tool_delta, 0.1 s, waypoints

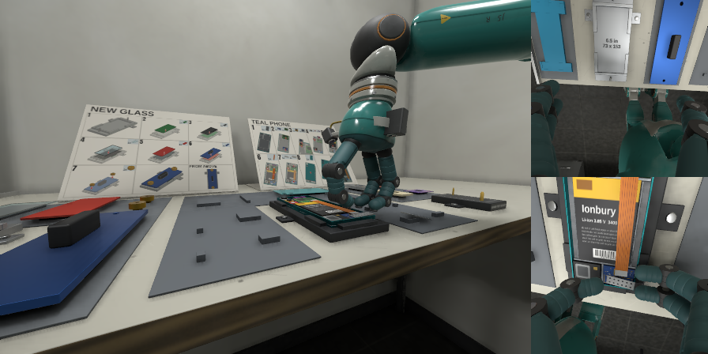R 131 66 249, -13 99 -8, 86 15 49, 31, tips 0 -25 129, 12 23 131, -12 23 131. L -302 -123 85, 0 100 0, 93 0 36, 126, tips 0 75 145, 12 -74 147, -12 -74 147. Base. Camera 91, 0 8 100, 100 0 0

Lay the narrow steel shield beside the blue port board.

R500501504500500498501t500500501i500500500m500500500 L500500500 B500500500
